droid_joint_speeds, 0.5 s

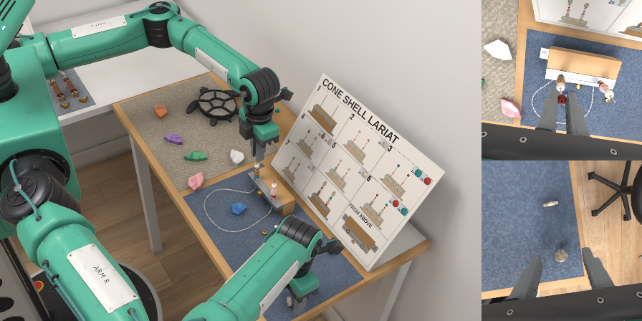R joints 110 77 -121 109 -90 77 -155, 496 -473 42, 0 -1 -100, 10 -99 1, 54. L joints 96 -1 -91 76 -85 90 -98, 581 -134 144, 1 0 -100, 10 -99 0, 12. Torso joints 551. Base. Camera 148 -953 1025, 31 65 -70, 91 -42 1

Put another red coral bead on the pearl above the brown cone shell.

[0.00, 0.00, 0.00, 0.01, 0.00, 0.00, 0.00, 0.51, 0.00, 0.00, 0.00, 0.00, 0.00, 0.00, -0.01, 1.00, 0.000, 0.000, 0.000, 0.000]
